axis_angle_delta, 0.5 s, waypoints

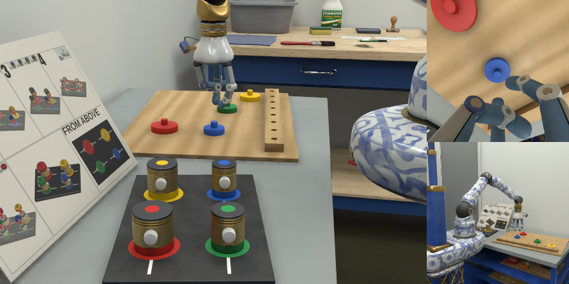R 527 -144 87, -1 0 -100, -87 -50 1, 31, tips 0 29 102, 18 10 147, -19 11 146. Base. Camera 313 980 399, 18 -92 -34, -98 -19 0

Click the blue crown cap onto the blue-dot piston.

position: 0.1 0.0 -1.1; rotation: -0.57 -0.39 -0.73 0.2; gripper: 1.6; thumb: 0.0 -2.9 3.1; index: -0.1 0.0 -0.1; middle: 0.2 -0.1 0.0
base: 0.0 0.0 0.0
